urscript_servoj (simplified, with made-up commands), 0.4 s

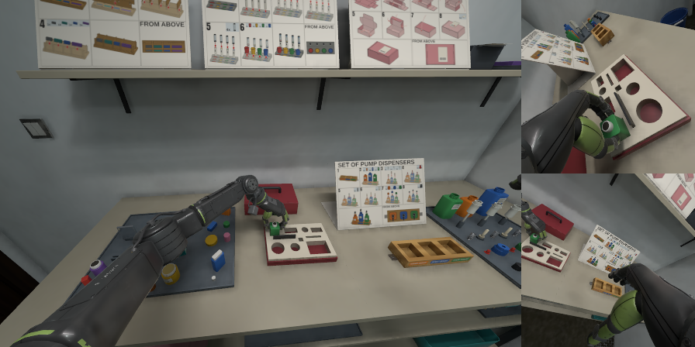R joints 120 72 -58 113 -81 115 -137, 333 -336 463, -1 0 -100, 100 0 -1, 96, tips 15 -12 123, 21 106 124, 4 106 125, -13 107 122, -28 104 102. L joints 70 15 -65 51 90 -66 -51, 610 43 73, 2 0 -100, -24 97 0, 33, tips 15 -23 124, 24 -71 125, 6 -71 125, -10 -43 56, -22 -42 51. Torso joints 462. Base. Head 10 30. Camera 113 13 606, 85 15 -51, 17 -99 0
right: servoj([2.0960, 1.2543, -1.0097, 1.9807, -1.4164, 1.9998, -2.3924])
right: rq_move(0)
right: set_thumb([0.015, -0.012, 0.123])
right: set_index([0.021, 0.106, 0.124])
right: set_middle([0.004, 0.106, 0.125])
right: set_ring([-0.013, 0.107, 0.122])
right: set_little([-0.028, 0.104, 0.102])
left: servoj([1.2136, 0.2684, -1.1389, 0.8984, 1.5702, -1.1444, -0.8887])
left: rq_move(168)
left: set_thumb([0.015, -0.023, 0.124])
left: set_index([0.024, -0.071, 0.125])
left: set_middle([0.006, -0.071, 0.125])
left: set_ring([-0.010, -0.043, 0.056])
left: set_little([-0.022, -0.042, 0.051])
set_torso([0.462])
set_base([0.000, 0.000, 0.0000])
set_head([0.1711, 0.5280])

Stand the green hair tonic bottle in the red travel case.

left: servoj([1.2074, 0.2674, -1.1386, 0.8949, 1.5649, -1.1354, -0.8850])
left: rq_move(154)
left: set_thumb([0.015, -0.019, 0.124])
left: set_index([0.024, -0.074, 0.125])
left: set_middle([0.006, -0.074, 0.125])
left: set_little([-0.021, -0.041, 0.051])
set_base([0.000, 0.000, -0.0001])
